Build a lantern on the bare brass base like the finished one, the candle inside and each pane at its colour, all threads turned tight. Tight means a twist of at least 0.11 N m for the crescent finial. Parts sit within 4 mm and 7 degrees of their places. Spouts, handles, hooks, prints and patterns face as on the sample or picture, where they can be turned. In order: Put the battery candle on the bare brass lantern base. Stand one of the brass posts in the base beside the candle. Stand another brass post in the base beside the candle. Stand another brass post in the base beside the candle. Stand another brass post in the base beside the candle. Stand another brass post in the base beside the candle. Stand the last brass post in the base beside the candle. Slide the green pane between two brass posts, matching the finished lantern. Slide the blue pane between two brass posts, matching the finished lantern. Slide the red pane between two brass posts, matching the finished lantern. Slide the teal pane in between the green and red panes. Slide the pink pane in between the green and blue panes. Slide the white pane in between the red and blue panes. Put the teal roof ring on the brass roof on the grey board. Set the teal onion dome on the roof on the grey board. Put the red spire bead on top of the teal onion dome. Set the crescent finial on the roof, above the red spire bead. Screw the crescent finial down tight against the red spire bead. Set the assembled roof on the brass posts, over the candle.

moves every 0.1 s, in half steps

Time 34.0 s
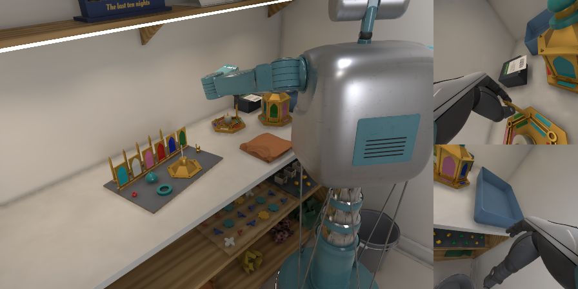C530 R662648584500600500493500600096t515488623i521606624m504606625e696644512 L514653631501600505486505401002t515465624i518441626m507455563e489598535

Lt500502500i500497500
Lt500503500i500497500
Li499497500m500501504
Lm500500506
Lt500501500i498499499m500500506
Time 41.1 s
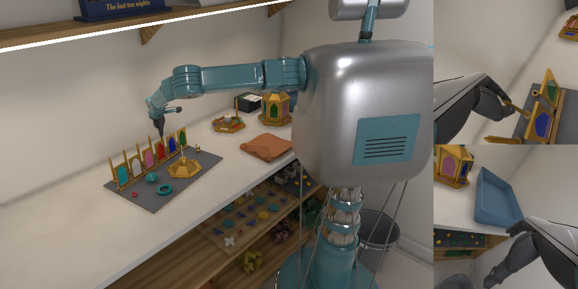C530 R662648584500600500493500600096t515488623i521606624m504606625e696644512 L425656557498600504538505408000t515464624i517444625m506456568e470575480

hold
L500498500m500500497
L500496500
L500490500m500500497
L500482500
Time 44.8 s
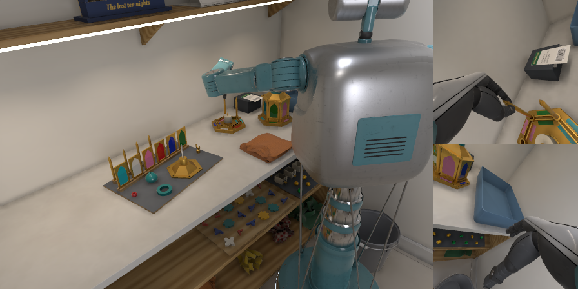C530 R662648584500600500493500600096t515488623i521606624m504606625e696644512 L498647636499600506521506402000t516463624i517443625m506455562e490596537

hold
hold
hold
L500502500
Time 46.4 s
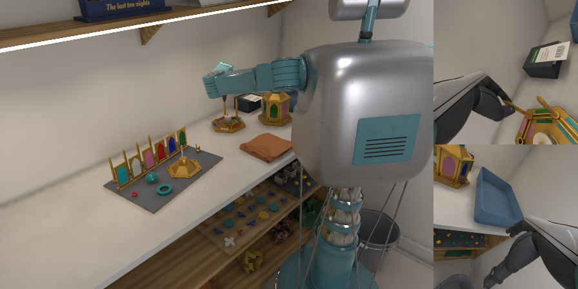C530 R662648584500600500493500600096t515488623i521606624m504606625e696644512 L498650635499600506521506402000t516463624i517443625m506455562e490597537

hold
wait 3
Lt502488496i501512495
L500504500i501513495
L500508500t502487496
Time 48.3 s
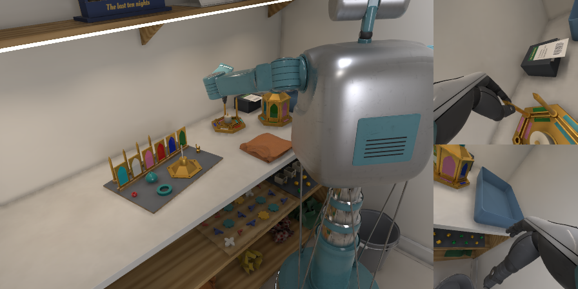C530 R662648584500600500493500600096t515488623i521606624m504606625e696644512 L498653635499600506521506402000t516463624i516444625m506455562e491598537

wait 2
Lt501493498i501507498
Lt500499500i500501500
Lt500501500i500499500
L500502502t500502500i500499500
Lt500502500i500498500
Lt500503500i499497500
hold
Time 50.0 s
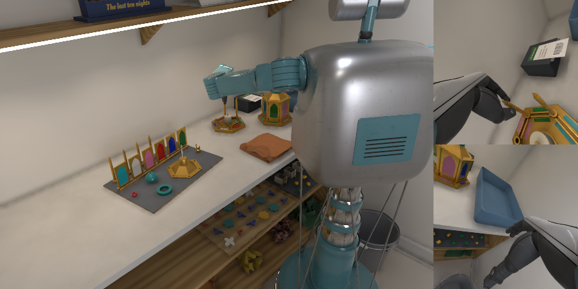C530 R662648584500600500493500600096t515488623i521606624m504606625e696644512 L498653635499600506521506402006t515469624i516438626m506457573e491598537

Lm500499502
hold
L500492500t500502500i500498500
L500480500
L500462500e492478501
L500444500
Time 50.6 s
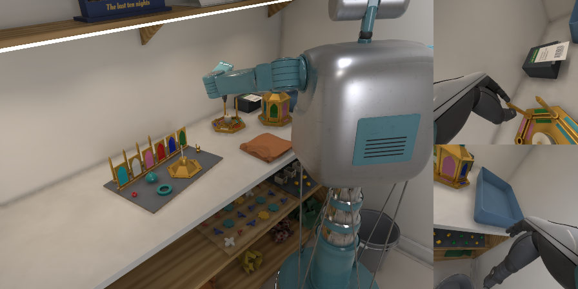C530 R662648584500600500493500600096t515488623i521606624m504606625e696644512 L498649635499600506521506402009t515470624i516436626m506456575e490596537

L493438493
L483446480
L465460461500498500500
L447472443500496500500
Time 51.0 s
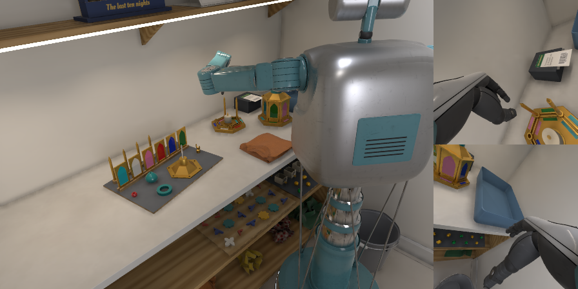C530 R662648584500600500493500600096t515488623i521606624m504606625e696644512 L495638632499600506521506402009t515470624i516436626m506456575e485591533

L435480429
L430484422498496500500
L428490420498496500500
L428492420500496500500
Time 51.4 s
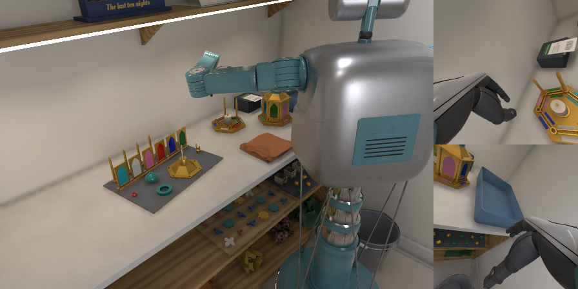C530 R662648584500600500493500600096t515488623i521606624m504606625e696644512 L481634617499600506524506403010t515470624i516436626m506456575e475588516

L428494422500496498500
L428496422498496500500
L428496422498496500500
L430498420500496500500
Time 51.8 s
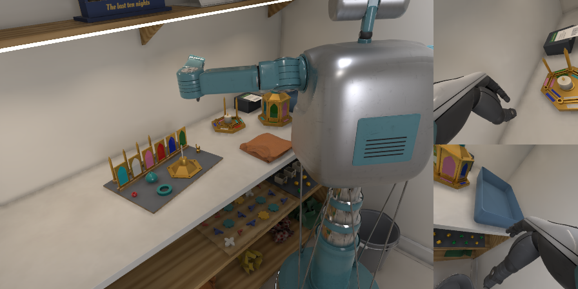C530 R662648584500600500493500600096t515488623i521606624m504606625e696644512 L464633598499600506527506404010t515470624i516436626m506456575e470581499

L428500420500494500500
L428500420
L428502422498496500500
L428504422498496500500
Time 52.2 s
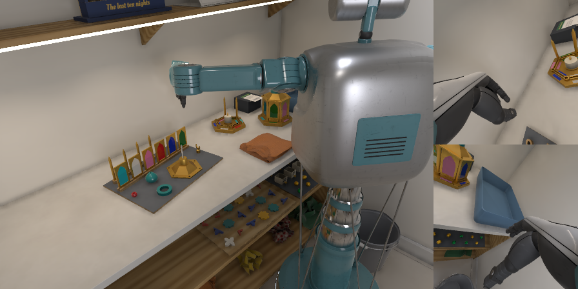C530 R662648584500600500493500600096t515488623i521606624m504606625e696644512 L448633580498600505530506405010t515470624i516436626m506456575e469574484

L428504422500496500500e507478450
L428506422500496500500e508484455
L430508420500494500500e507488461
L430510420
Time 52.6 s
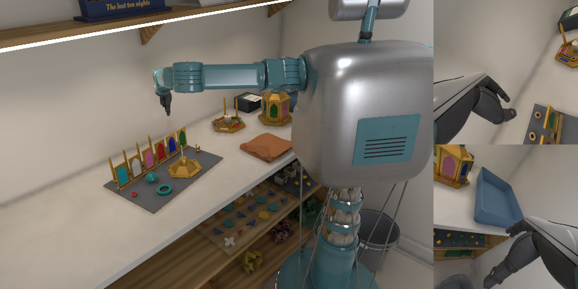C530 R662648584500600500493500600096t515488623i521606624m504606625e696644512 L434634565498600506533506406010t515470624i516436626m506456575e471570475

L430514422498496500500
L431518426498496500500
L440524436500496500500
L456530452
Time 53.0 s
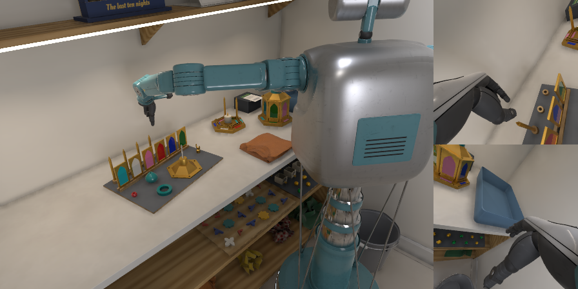C530 R662648584500600500493500600096t515488623i521606624m504606625e696644512 L418638547498600505537505407010t515470624i516436626m506456575e472571471

L474532470
L489530489
L496520497498498500500
L500510500
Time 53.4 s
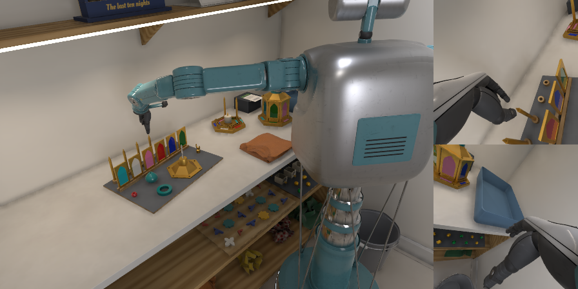C530 R662648584500600500493500600096t515488623i521606624m504606625e696644512 L414643543498600505537506407010t515470624i516436626m506456575e471573472

hold
hold
hold
hold
L502512502
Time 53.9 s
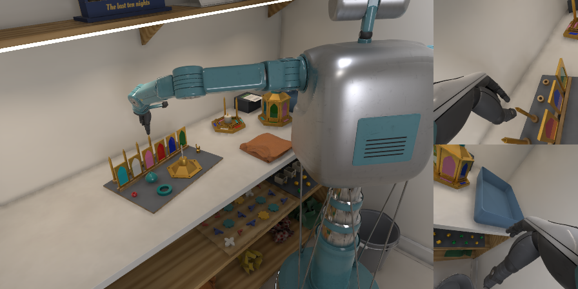C530 R662648584500600500493500600096t515488623i521606624m504606625e696644512 L414644543498600505538505407010t515470624i516436626m506456575e471573472

L502526502500500502500
L502538502
L500546500
L500540498
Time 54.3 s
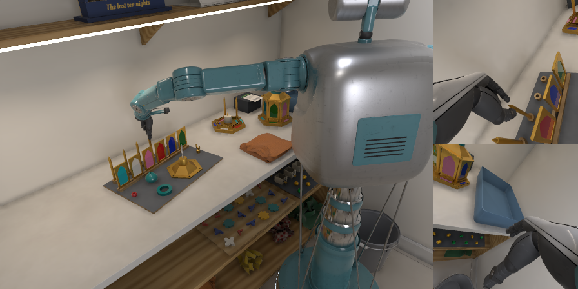C530 R662648584500600500493500600096t515488623i521606624m504606625e696644512 L415652543498600504538505407010t515470624i516436626m506456575e471575474

L500528500
L500514500
L500504500
hold
hold
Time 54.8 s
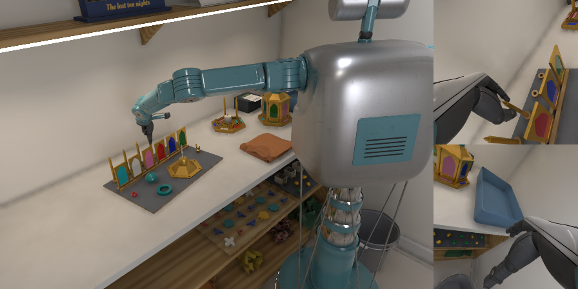C530 R662648584500600500493500600096t515488623i521606624m504606625e696644512 L415656543498600505538505407010t515470624i516436626m506456575e470576476

hold
L498502500
hold
L500502500502500498500
hold
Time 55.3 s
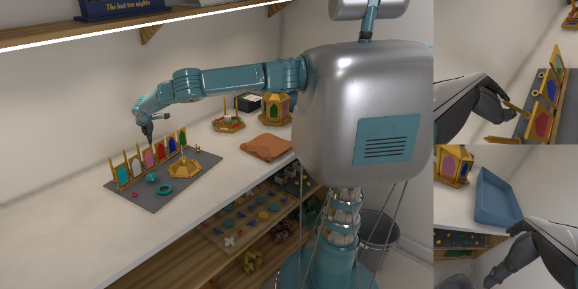C530 R662648584500600500493500600096t515488623i521606624m504606625e696644512 L415656543498600505538505408010t515470624i516436626m506456575e470577476

L500500500
hold
hold
Lt500495500i500505500
hold
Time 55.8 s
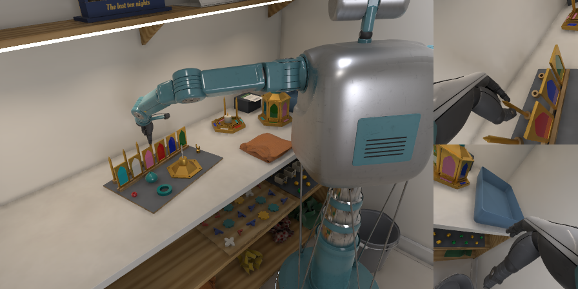C530 R662648584500600500493500600096t515488623i521606624m504606625e696644512 L415656543498600505538506408007t515469624i516438626m506456575e470577476

Lt500495500i500505500
Lt500495500i500506500
Lt500496500i501506500
Lt500496500i501506500
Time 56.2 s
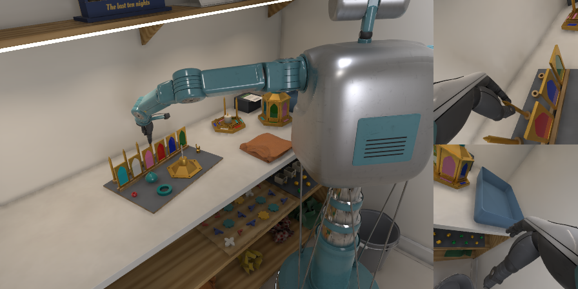C530 R662648584500600500493500600096t515488623i521606624m504606625e696644512 L415656543498600505538506408000t515465625i516443626m506456575e470577476

Lt501497499i501504499m500501499
Lt501493497i501507497m500501497
Lt501489496i502511495
Lm500500497
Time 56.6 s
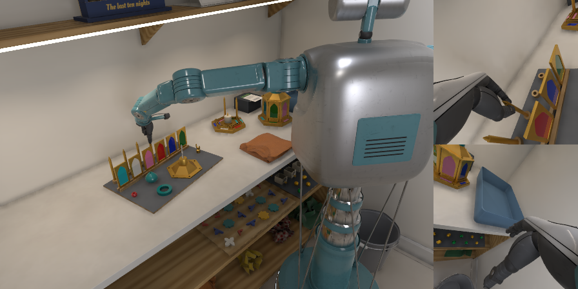C530 R662648584500600500493500600096t515488623i521606624m504606625e696644512 L415656543498600505538506408000t515464624i516444626m506457572e470577476

Lt501488496m500500497
Lm500500497
Lm500500497
hold
Lt501490497m500500497
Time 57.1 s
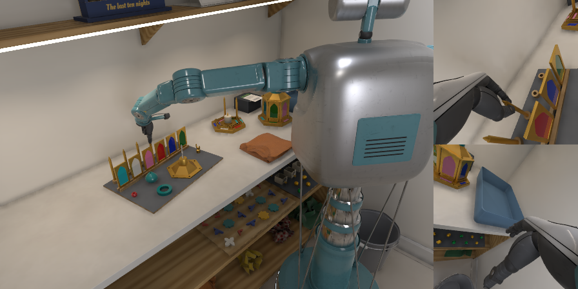C530 R662648584500600500493500600096t515488623i521606624m504606625e696644512 L415656543498600505538506408000t515464624i517444625m507457568e470577476

L500498500
L500496500
L500490500t501489497m500500497
L500482500
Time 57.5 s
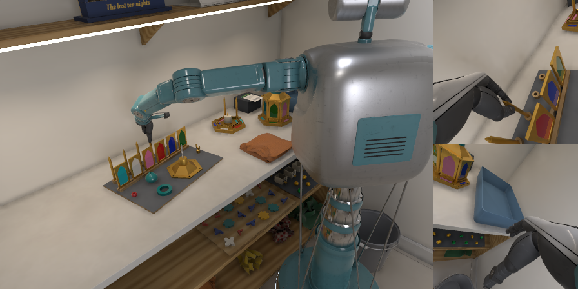C530 R662648584500600500493500600096t515488623i521606624m504606625e696644512 L415654543498600505538506408000t515464624i517444625m507456565e470577476

L500472498
L500458498m500499498
L506446503500502500500
L513436510500504500500
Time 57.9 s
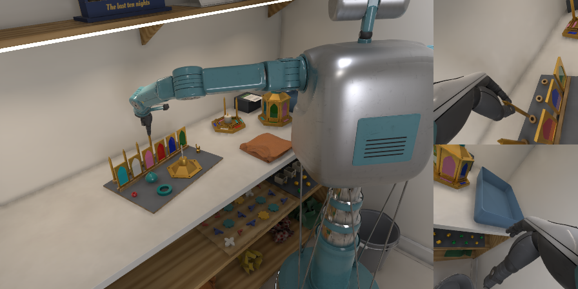C530 R662648584500600500493500600096t515488623i521606624m504606625e696644512 L415646543498600505537506407000t515464624i517444625m507456563e471574472

L526432518500506500500
L541432528500508500500
L556440538500510500500
L568450547498510500500
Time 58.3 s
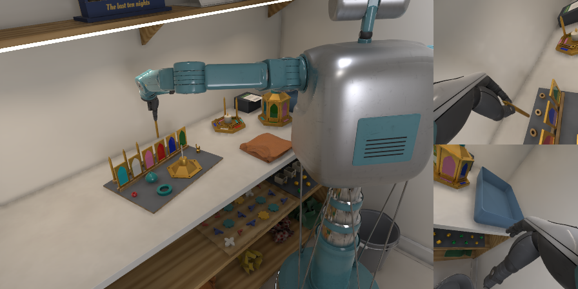C530 R662648584500600500493500600096t515488623i521606624m504606625e696644512 L425631550498600505531506405000t515464624i517444625m507455563e473568469

L578460555500512498500
L581470557500512498500
L585478560500512500500
L587486560500512500500e493508521
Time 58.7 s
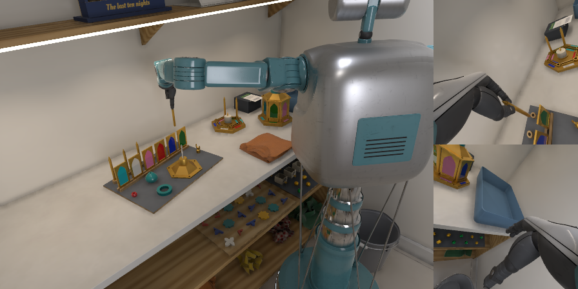C530 R662648584500600500493500600096t515488623i521606624m504606625e696644512 L441625561499600505524505403000t515464624i517444625m507455563e472565470

L589490560500512498500
L589490562500512498500
L589496560500512498500
L589498562500512500500
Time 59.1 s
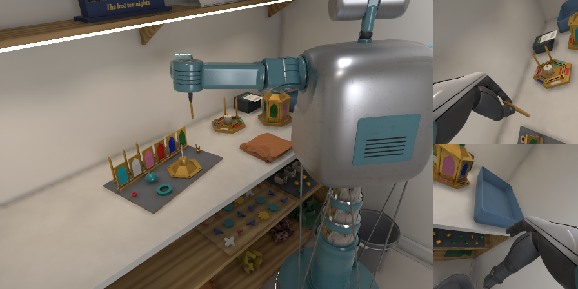C530 R662648584500600500493500600096t515488623i521606624m504606625e696644512 L462624576500600505514505401000t515464624i517444625m507455563e471569477

L587502562500512500500
L587504560502512498500
L587506560502512498500
L589508560500512500500t502489496
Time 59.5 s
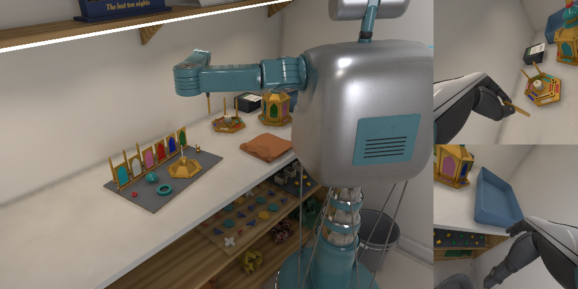C530 R662648584500600500493500600096t515488623i521606624m504606625e696644512 L481625589501600505505505400000t515464624i517444625m507455563e469576489

L589514560500512500500
L587518560500512500500
L583522559500512500500
L583528557500512500500
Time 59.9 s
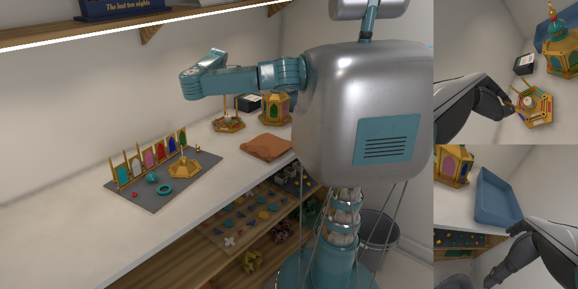C530 R662648584500600500493500600096t515488623i521606624m504606625e696644512 L500629602501600504496504400000t516463624i517444625m507455563e472585506

L578538553500512500500e525534568
L568546547502510500500e526530560
L557548540502510500500
L542550530500508500500
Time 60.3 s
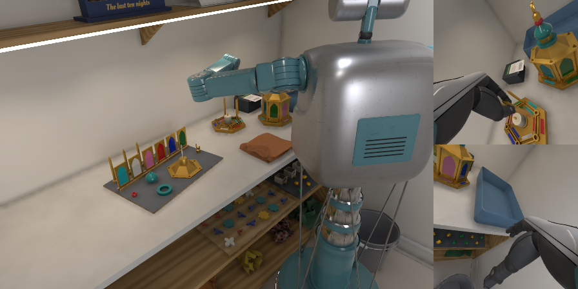C530 R662648584500600500493500600096t515488623i521606624m504606625e696644512 L514639612501600504488505401000t516463624i517444625m507455563e478593520

L528546518500506500500
L515538508
L508526503
L502516502
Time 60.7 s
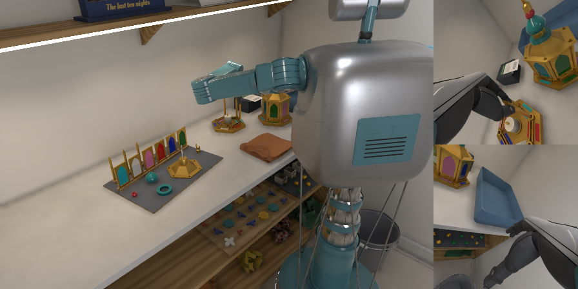C530 R662648584500600500493500600096t515488623i521606624m504606625e696644512 L517646614501600504486504401000t516463624i517444625m507455563e480597523

hold
hold
hold
hold
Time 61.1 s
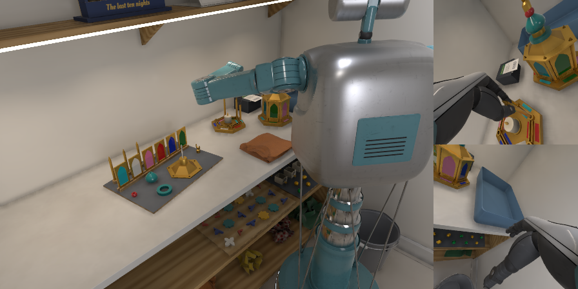C530 R662648584500600500493500600096t515488623i521606624m504606625e696644512 L517647614501600505486505401000t516463624i517444625m507455563e480597523

hold
hold
L500502500
L498504500502502500500
hold
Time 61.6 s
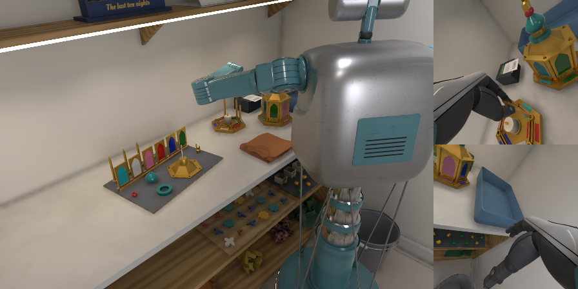C530 R662648584500600500493500600096t515488623i521606624m504606625e696644512 L517647614501600505486505401000t516463624i517444625m507455563e480597523

L500502502502500502500
L500502502
L500504502502500502500
hold
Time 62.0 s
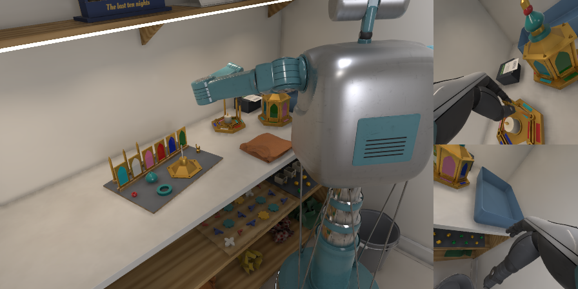C530 R662648584500600500493500600096t515488623i521606624m504606625e696644512 L517648614500600506486506401000t516463624i517444625m507455563e480598523

hold
hold
hold
hold
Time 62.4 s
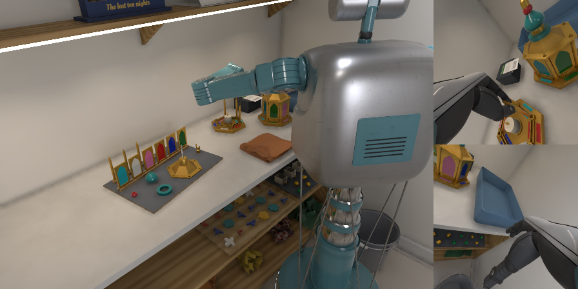C530 R662648584500600500493500600096t515488623i521606624m504606625e696644512 L517648615499600506486506401000t516463624i517444625m507455563e480598523

hold
hold
hold
L500498500500500498500
L500498500498500498500
